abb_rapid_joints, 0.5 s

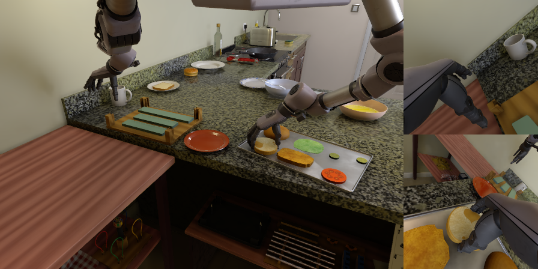R joints -30 28 83 -101 42 90, 229 -284 19, 0 0 -100, 61 79 0, 76, tips 15 3 126, 25 92 126, 5 97 126, -15 94 121, -37 89 109. L joints 50 -8 29 133 44 -125, 734 151 163, 18 14 -97, -87 -45 -22, 96, tips 15 12 123, 26 -105 124, 5 -106 125, -16 -106 122, -40 -102 103. Torso joints 743. Base. Camera -383 378 530, 75 -47 -47, -53 -85 -1
T_ROB_R: MoveAbsJ [-30.2,28.1,83.5,-101.4,42.2,90.2], vmax, fine, tool0;
T_ROB_R: g_MoveTo 76.2;
T_ROB_R: Set_thumb [14.8,3.2,125.7];
T_ROB_R: Set_index [24.6,92.0,126.4];
T_ROB_R: Set_middle [5.0,96.9,125.6];
T_ROB_R: Set_ring [-15.0,93.9,121.2];
T_ROB_R: Set_little [-36.8,88.8,109.1];
T_ROB_L: MoveAbsJ [49.8,-7.9,29.2,133.4,43.9,-124.9], vmax, fine, tool0;
T_ROB_L: g_MoveTo 96.0;
T_ROB_L: Set_thumb [15.0,12.0,123.1];
T_ROB_L: Set_index [25.9,-105.4,124.4];
T_ROB_L: Set_middle [5.0,-106.2,125.3];
T_ROB_L: Set_ring [-16.1,-106.4,121.7];
T_ROB_L: Set_little [-39.7,-102.0,103.2];
Set_torso [742.7];
Set_base [0.0,0.0,0.0];

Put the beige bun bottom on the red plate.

T_ROB_R: MoveAbsJ [-30.3,27.9,83.0,-100.5,42.1,89.1], vmax, fine, tool0;
T_ROB_R: g_MoveTo 78.8;
T_ROB_R: Set_thumb [14.8,1.6,125.5];
T_ROB_R: Set_index [24.7,93.6,126.2];
T_ROB_R: Set_middle [5.0,95.7,125.7];
T_ROB_R: Set_ring [-14.9,90.3,121.2];
T_ROB_R: Set_little [-37.0,90.7,108.8];
T_ROB_L: MoveAbsJ [49.6,-7.9,29.7,133.5,44.0,-125.1], vmax, fine, tool0;
